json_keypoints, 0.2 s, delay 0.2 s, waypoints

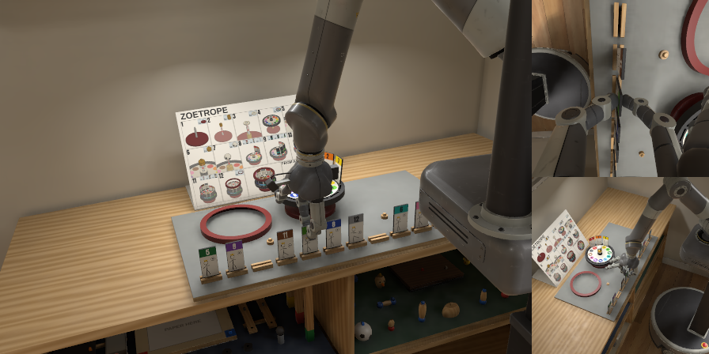R 409 302 851, 11 2 -99, 99 13 12, 0, tips 0 -14 176, 30 124 158, 0 9 178, -30 124 158. Base. Camera -548 529 1414, 91 -13 -40, -17 -98 -7
{"arm": {"points": [395.1, 299.8, 970.2, 398.8, 300.6, 849.8, 418.9, 303.1, 852.1], "thumb": [0.0, -14.3, 176.3], "index": [30.3, 123.6, 157.7], "middle": [0.0, 9.4, 178.3], "ring": [-30.3, 123.7, 157.7]}, "base": [0.0, 0.0, 0.000]}

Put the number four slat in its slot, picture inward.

{"arm": {"points": [395.3, 299.8, 970.0, 399.0, 300.7, 849.7, 418.7, 303.0, 851.9], "thumb": [0.0, 6.7, 164.3], "index": [30.3, 117.4, 163.1], "middle": [0.0, -23.6, 158.3], "ring": [-30.3, 117.5, 163.0]}, "base": [0.1, 0.0, 0.000]}
